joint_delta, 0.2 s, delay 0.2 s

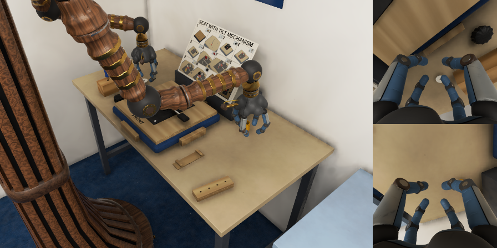R joints -1 16 13 80 -4 -89 -30, 690 -337 904, 12 -3 -99, 94 32 11, 53, tips 0 -37 179, 37 0 179, 0 36 179, -36 0 179. L joints 69 47 -107 92 45 -79 44, 582 321 896, 0 0 -100, -99 -17 0, 57, tips 0 38 179, 38 0 179, 0 -38 179, -38 0 179. Torso joints 623. Base. Camera -158 -1012 1772, 47 62 -62, 79 -61 -2

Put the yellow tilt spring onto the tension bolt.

R473620464313492505479501t500500500i500500501m500500501r500500500 L505490559384510539504501t500500500i499500500m500500500r500500500 B500500500
